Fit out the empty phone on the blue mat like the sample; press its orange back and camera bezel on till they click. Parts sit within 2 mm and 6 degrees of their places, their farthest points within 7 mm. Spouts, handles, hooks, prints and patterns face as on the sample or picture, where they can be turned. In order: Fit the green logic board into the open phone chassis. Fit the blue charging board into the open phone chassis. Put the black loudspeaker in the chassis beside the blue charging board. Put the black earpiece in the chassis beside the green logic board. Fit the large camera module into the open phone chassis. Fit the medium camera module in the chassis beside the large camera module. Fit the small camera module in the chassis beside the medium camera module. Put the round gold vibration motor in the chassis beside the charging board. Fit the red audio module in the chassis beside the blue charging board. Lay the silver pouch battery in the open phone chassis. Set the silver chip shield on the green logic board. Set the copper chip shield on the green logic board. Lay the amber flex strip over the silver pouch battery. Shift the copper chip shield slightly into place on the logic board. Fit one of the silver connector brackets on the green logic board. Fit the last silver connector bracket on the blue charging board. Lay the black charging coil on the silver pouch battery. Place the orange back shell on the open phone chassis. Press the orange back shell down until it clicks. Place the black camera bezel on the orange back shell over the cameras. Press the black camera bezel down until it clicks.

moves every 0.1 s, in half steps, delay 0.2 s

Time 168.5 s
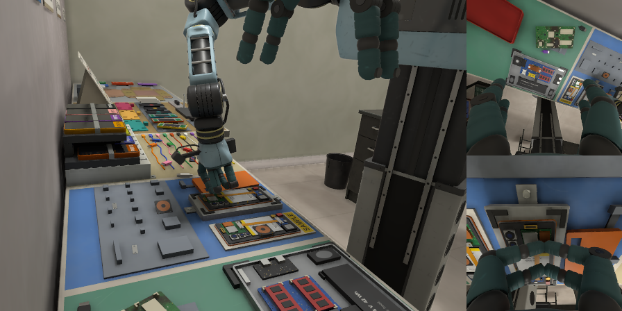C519 R497583424519598508459500591000t519494609i519507609m481506609r481494609e483480478 L517503331500600500431500572112t519566631i519434631m481434631r481566631e585466300

R502488501
hold
R503496499
hold
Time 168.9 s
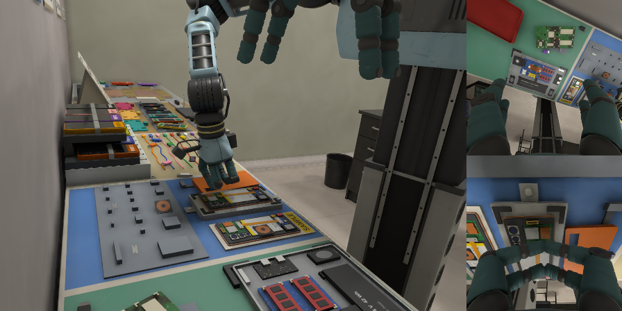C519 R497581425519598508459500591000t519494609i519506609m481506609r481494609e483479479 L517503331500600500431500572112t519566631i519434631m481434631r481566631e585466300

hold
hold
Rt500501499i500498498m500498498r500502498
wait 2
R502492501t500499499i500500499m500500499r500500499
R500486500t500494500i500506500m500506500r500494500
R488486498t500488500i500512500m500512500r500488500
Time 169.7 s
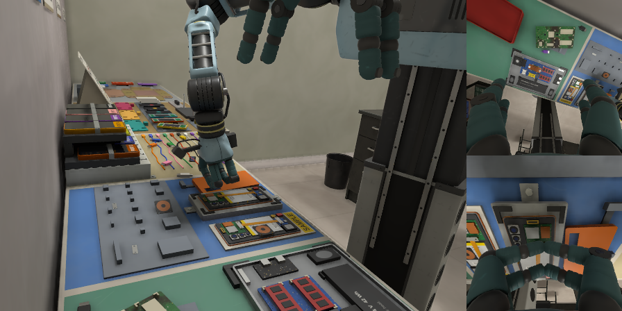C519 R497581424519598508459500591000t519494609i519506609m481506609r481494609e483479479 L517503331500600500431500572112t519566631i519434631m481434631r481566631e585466300

R470490492498500503500t500488501i500513501m500513501r500487501
R446494486499500506500m500509500r500491500
R426498481498500508500t500497500i500504500m500504500r500496500
R406500475496500511500
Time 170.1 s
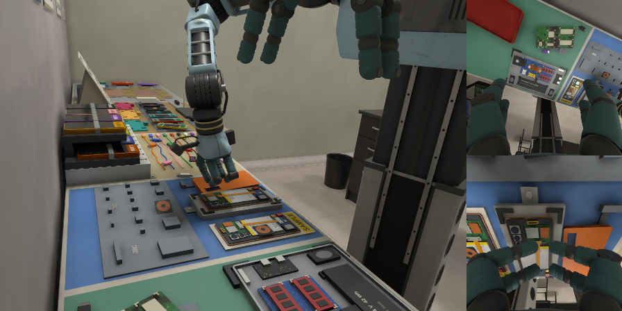C519 R494579424518598508459500591020t519482609i519518609m481518609r481482609e483478480 L517503331500600500431500572112t519566631i519434631m481434631r481566631e585466300

R392500471495500513500
R383498471493500517500
R380498469493500517500
R379498471492500518500e481502464
